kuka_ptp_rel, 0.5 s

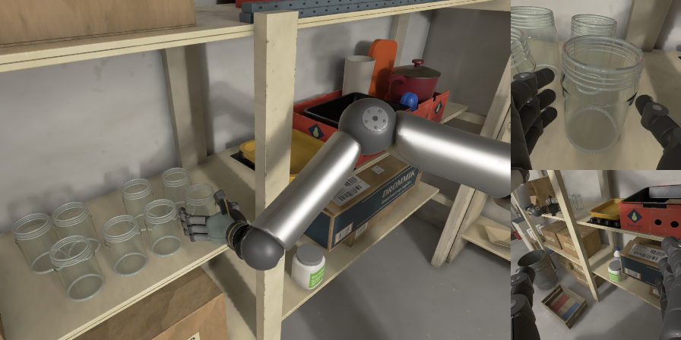R joints 45 45 -18 114 -65 31 165, 484 -58 1202, -2 99 -17, 99 -1 -13, 126, tips 0 -75 145, 23 74 147, 0 74 147, -23 74 147. L joints 140 65 89 82 82 -46 -123, 227 902 1058, 72 66 -21, 68 -74 2, 84, tips 0 52 145, 23 -50 147, 0 -50 147, -23 -50 146. Torso joints 726. Camera -403 717 1568, 85 8 -52, 8 -100 -1

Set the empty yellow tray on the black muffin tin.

R: PTP_REL {A1 -0.25, A2 0.21, A3 -0.31, A4 0.01, A5 0.36, A6 0.04, A7 -0.28}
L: PTP_REL {A1 0.15, A2 0.39, A3 0.32, A4 -0.18, A5 -0.21, A6 0.08, A7 -0.32}
L: GRIP(85.5)
SET_torso({t1 12.0})
